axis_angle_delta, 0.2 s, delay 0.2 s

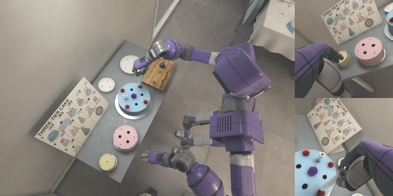R 558 -125 1011, -1 0 -100, 93 38 -1, 15, tips 16 30 124, 24 60 126, 6 60 125, -10 42 56. L 371 341 982, 0 0 -100, -100 0 0, 96, tips 15 12 123, 21 -106 124, 4 -106 125, -13 -107 122. Base. Camera 464 466 1901, 1 -44 -90, -98 -20 8

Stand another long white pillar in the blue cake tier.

right position: -0.4 9.9 0.0; rotation: 0.01 -0.09 1.00 2.5; gripper: 0.1; thumb: 0.2 1.8 -0.6; index: -0.2 -1.1 -0.4; middle: 0.0 -0.9 -0.4; ring: 0.0 0.0 0.1
left position: 0.0 0.0 0.0; rotation: -0.80 -0.43 -0.42 0.1
base: 0.0 0.0 0.0
